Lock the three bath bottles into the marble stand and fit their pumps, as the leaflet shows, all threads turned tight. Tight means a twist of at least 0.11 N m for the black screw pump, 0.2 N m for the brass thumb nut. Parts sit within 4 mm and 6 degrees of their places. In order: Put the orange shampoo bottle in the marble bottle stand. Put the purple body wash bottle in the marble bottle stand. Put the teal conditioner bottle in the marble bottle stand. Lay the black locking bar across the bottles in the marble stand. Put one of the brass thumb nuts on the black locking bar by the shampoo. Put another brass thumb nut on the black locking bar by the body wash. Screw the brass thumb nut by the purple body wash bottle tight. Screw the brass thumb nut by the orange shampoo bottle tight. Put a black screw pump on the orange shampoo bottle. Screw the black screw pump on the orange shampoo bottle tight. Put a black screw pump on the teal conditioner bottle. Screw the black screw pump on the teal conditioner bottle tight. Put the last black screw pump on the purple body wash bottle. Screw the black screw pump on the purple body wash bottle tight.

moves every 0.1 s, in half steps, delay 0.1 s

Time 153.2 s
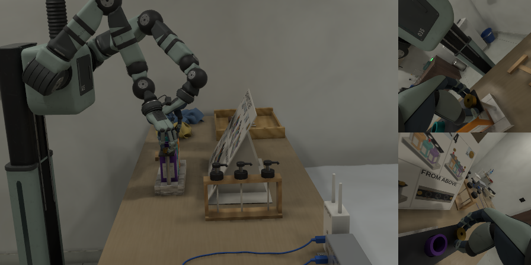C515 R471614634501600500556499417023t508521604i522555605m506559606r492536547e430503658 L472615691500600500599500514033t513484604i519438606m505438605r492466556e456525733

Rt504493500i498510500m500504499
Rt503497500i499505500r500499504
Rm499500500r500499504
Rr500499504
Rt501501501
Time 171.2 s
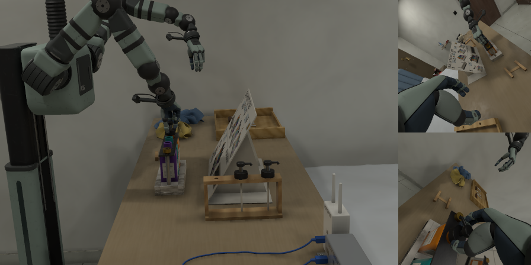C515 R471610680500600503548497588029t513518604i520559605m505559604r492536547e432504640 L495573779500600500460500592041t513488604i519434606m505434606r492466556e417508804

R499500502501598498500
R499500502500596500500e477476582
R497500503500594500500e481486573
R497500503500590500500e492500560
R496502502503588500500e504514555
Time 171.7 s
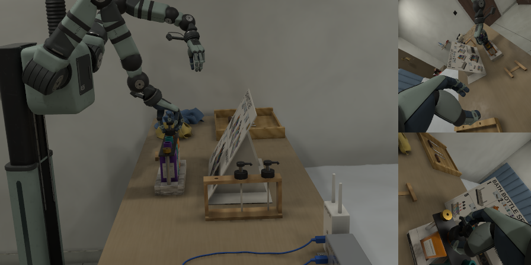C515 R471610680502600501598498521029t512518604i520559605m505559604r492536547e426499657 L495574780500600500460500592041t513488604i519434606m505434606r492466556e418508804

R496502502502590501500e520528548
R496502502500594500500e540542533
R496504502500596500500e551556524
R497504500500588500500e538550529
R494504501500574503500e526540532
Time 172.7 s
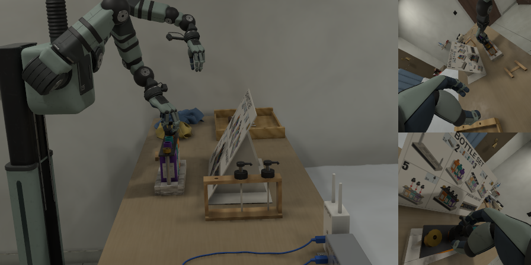C515 R471610679503600498569496428029t512518604i520559605m505560604r492536547e435511668 L495574779500600500460500592041t513488604i519434606m505434606r492466556e417508804

Rt502509498i499495499m500496499
Rt499500500i501500500m500500501
Rt499499500i501500500m500501500
Ri500501500
Rt500499500m500501499
Rt500498500i499502500m500501500
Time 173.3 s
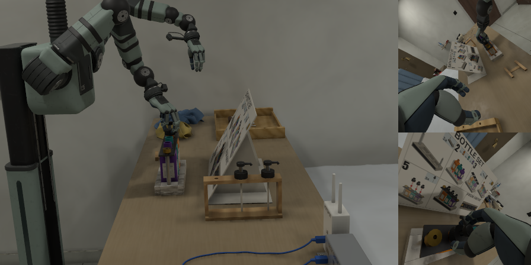C515 R471610680503600498569496428033t512516604i521561605m505562605r492536547e435511668 L495574779500600500460500592041t513488604i519434606m505434606r492466556e417508804

Rt500494500i499506500m500505500r500499501
Rt500494500i499508500m500509500r500499504
Ri500506500m500509500r500499504
Ri500502500m500504500r500499505
Rt501499500m500499501r500499505
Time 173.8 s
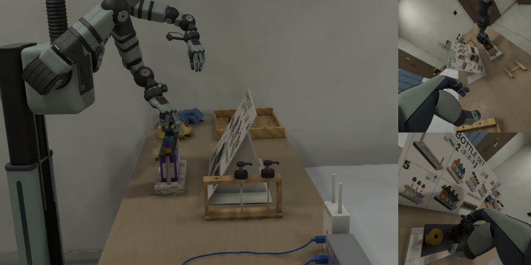C515 R471611680503600498569497428048t512510604i520569605m505571605r492535551e435511668 L495574779500600500460500592041t513488604i519434606m505434606r492466556e417508804

hold
R500490497
R500478497502500501500m500499500r500500501
R501464496503498503500
R501454496502496504500e487476469
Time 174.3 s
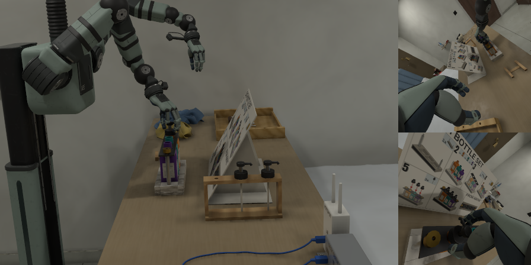C515 R471607680502600499569498428047t513510604i520569605m505569605r492534555e434508665 L495574779500600500460500592041t513488604i519434606m505434606r492466556e417508804

R500454497502486504500e484474466
R498464496502472501500
R500478497500442500500
R498490499500412500500
R497498497501396498500
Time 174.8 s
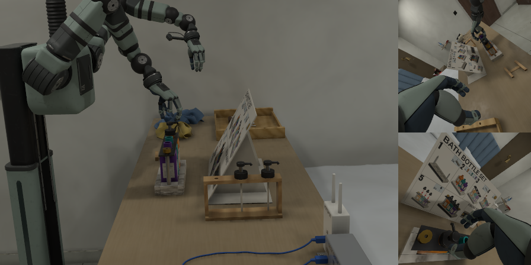C515 R472599680499600499593500462047t513510604i520569605m505569605r492534555e429501652 L495574780500600499460501592041t513488604i519434606m505434606r492466556e417508804

R497500495501398498500
R497500495501400498500e480504383
R498498496501402498500e469498409
R498496499500400497500e472504427
R498498499498396499500
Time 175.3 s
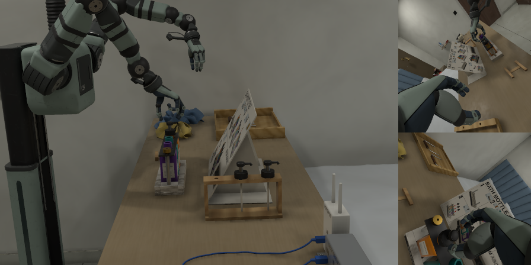C515 R471599679500600500587500550047t513510604i520569605m505569605r492534555e424501625 L495574779500600500460500592041t513488604i519434606m505434606r492466556e417508804

R498500496500394500500
R499500494500390500500
R498500496501386498500
R497500497500386500500
R496500499500388500500
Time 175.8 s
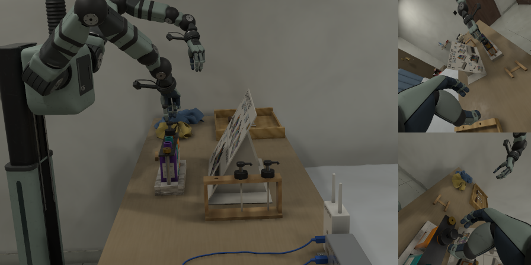C515 R471599679500600500505500600047t513510604i520569605m505569605r492534555e429510618 L495573779500600500460500592041t513488604i519434606m505434606r492466556e417508804

R496500499500388500500
R496500499500386500500
R496500499500388500500
R496502499500396500500
R494512498500426500500
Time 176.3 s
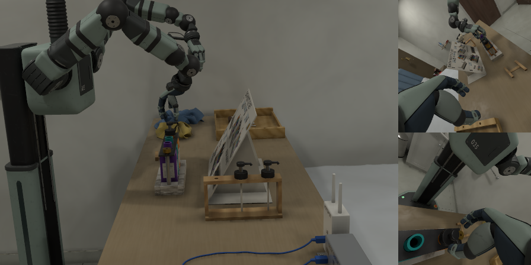C515 R471599679500600500419500558047t513510604i520569605m505569605r492534555e439514638 L495574779500600500460500592041t513488604i519434606m505434606r492466556e417508804

R494526498500460500500
R495538496500486500500
R498544496
R497542497
R497530497
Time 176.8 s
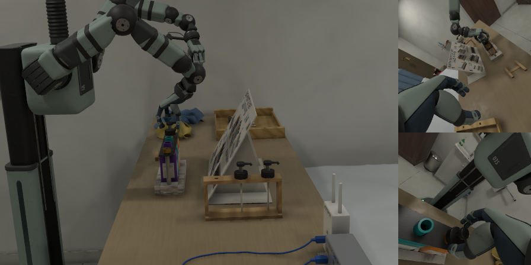C515 R471609679500600500409500542047t513510604i520569605m505569605r492534555e444519645 L495573779500600500460500592041t513488604i519434606m505434606r492466556e417508804

R498514499498500499500
R497504500
hold
hold
Rt500502500i500498500m500498500
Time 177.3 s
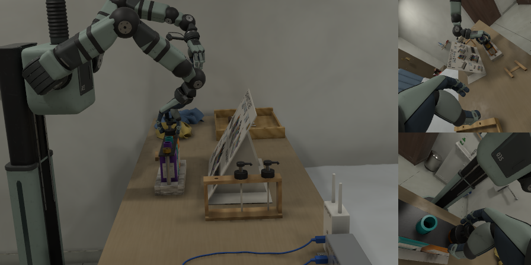C515 R471611679500600499409500542046t513510604i520569605m505569605r492534555e444520646 L495574779500600500460500592041t513488604i519434606m505434606r492466556e417508804

Rt500506500i500495500m500494500
Rt500509500i500491500m500491500
Rt500511500i500489500m500489500
Rt500511500i500489500
Rt500503499i500500499m500498498
Rt501511497i499498498m500495497r500500498
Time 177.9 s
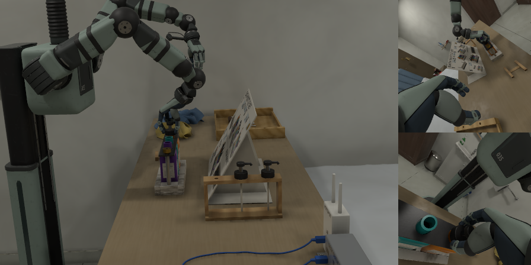C515 R471611679500600499409500542030t513517605i520559606m505560606r492534555e444520646 L495574779500600500460500592041t513488604i519434606m505434606r492466556e417508804

Rt502520494i499494497m500491496
R497498497500504500500i499492498r500500497
R497498497500524500500t501520494i499489498m500488496
R497498497500550500500r500500498
R498498496501574498500r500500498
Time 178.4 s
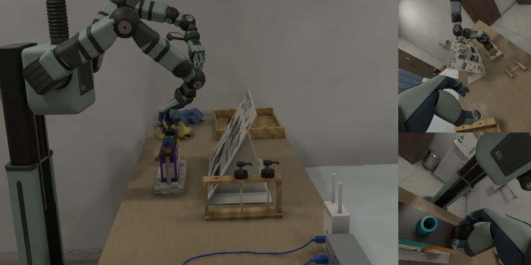C515 R471611679500600499415500553029t513519604i520559605m505561605r492534552e443519641 L495574780500600499460500592041t513488604i519434606m505434606r492466556e417508804

R498500496501588498500r500500498e479496413
R498500496502594501500
R498500496502594501500t503519495r500500498
R500500497500596500500
R500500497500596500500
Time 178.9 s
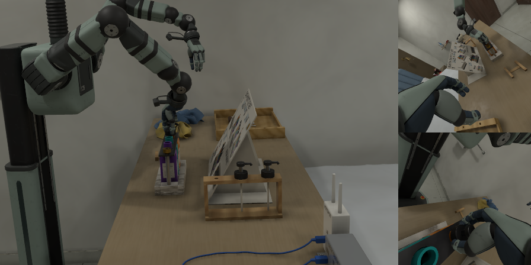C515 R471611679500600500479500598029t513519604i520559605m505561605r492534549e436517621 L495573779500600500460500592041t513488604i519434606m505434606r492466556e417508804

R498500496500594500500r500501499
R498500496500596500500
R498500496498596499500
R500500497498594499500t501520494r499501499
R498500499500594500500
